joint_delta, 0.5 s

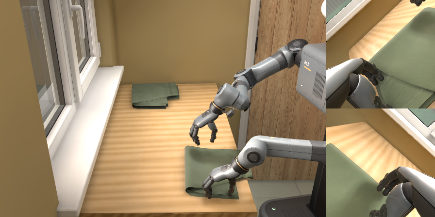R joints 64 13 -57 79 31 -92 75, 632 80 93, -10 1 -99, 98 -15 -10, 42, tips 17 17 123, 26 76 124, 6 76 125, -15 76 121. L joints 32 66 -39 96 63 -48 12, 641 320 20, 1 0 -100, -94 35 -1, 55, tips 17 -11 124, 27 -82 125, 6 -82 124, -16 -82 121. Torso joints 593. Base. Camera 1008 1294 880, -15 -88 -45, -98 17 -2

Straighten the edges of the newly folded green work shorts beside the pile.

R529486500418528541468500t500500501i500500500m500500500r500500500 L500499499498500500499499t500499500i500499500m500499500r500500500 B500500500
